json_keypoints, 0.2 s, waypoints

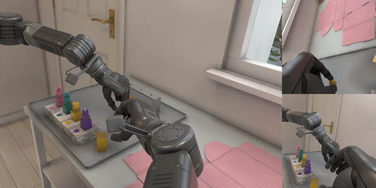R 430 -184 158, -9 71 -70, 66 57 50, 36, tips 15 21 124, 21 72 125, 4 72 125, -12 73 122, -28 75 109. L 560 -21 89, 22 14 -96, -56 83 -1, 1, tips 15 -35 125, 16 -58 126, 7 -44 67, -10 -41 60, -22 -41 54. Base. Camera 149 -551 472, 62 65 -44, 74 -68 5
{"right": {"points": [440.7, -269.7, 242.0, 411.9, -200.5, 144.1, 449.0, -168.4, 172.2], "thumb": [15.0, 20.9, 124.5], "index": [21.0, 72.4, 125.4], "middle": [4.1, 72.3, 125.4], "ring": [-12.4, 73.0, 121.7], "little": [-27.6, 74.8, 109.4]}, "left": {"points": [532.7, -38.3, 204.3, 553.7, -12.5, 88.5, 565.6, -30.1, 88.7], "thumb": [15.4, -34.6, 124.7], "index": [15.9, -58.1, 126.3], "middle": [6.6, -43.5, 67.3], "ring": [-10.0, -41.4, 59.9], "little": [-21.7, -40.5, 54.1]}, "base": [0.0, 0.0, 0.000]}

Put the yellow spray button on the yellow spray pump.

{"right": {"points": [440.8, -269.7, 242.4, 411.9, -200.6, 144.4, 449.1, -168.5, 172.6], "thumb": [15.1, 20.5, 124.5], "index": [20.9, 71.9, 125.7], "ring": [-12.5, 72.9, 121.8], "little": [-27.5, 75.1, 109.4]}, "left": {"points": [491.9, 0.4, 227.1, 512.3, 25.6, 111.1, 523.0, 8.7, 111.0], "thumb": [15.4, -41.7, 122.6], "index": [16.7, -51.9, 124.4], "middle": [6.5, -43.5, 67.4], "ring": [-10.2, -41.3, 60.0], "little": [-21.1, -39.9, 53.7]}, "base": [0.0, -0.1, 0.000]}
